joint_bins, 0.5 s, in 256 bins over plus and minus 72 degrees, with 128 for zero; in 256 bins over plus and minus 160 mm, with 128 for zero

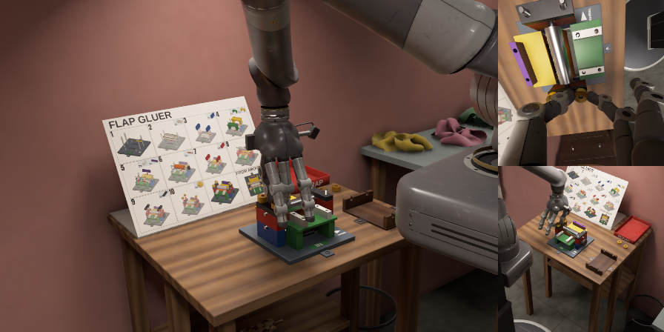R joints -54 54 -63 117 47 63 137, 535 36 122, 0 0 -100, -94 33 0, 19, tips 0 -22 175, 30 95 176, 0 20 178, -30 96 176. Torso joints 797. Base. Camera -238 735 547, 74 -60 -32, -64 -77 -4

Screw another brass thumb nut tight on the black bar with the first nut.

123 138 119 128 134 140 172 7 128 128 128 128 128 128 128 128 128 128 128 128 128 128 128 128
